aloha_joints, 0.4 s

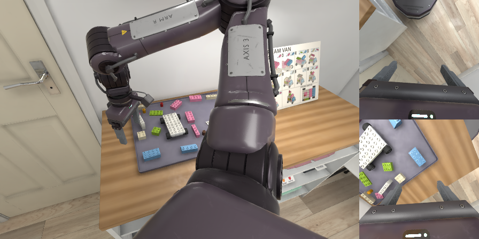R joints -21 126 21 117 -69 27 123, 415 -342 136, 0 1 -100, -22 98 1, 89. L joints 121 21 -115 93 -76 28 159, 504 89 140, 0 0 -100, 0 100 0, 110. Torso joints 630. Base. Head -63 43. Camera 93 -76 546, 33 -65 -69, -89 -45 0
[2.108, 0.372, -2.005, 1.621, -1.323, 0.483, 2.771, 1.00, -0.375, 2.201, 0.366, 2.040, -1.208, 0.477, 2.142, 0.81, 0.630, 0.000, 0.000, 0.000, -1.098, 0.752]

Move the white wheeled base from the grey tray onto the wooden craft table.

[2.107, 0.372, -2.005, 1.621, -1.323, 0.483, 2.771, 1.00, -0.278, 2.162, 0.248, 2.041, -1.219, 0.461, 1.754, 0.69, 0.630, 0.000, 0.000, 0.000, -1.098, 0.752]
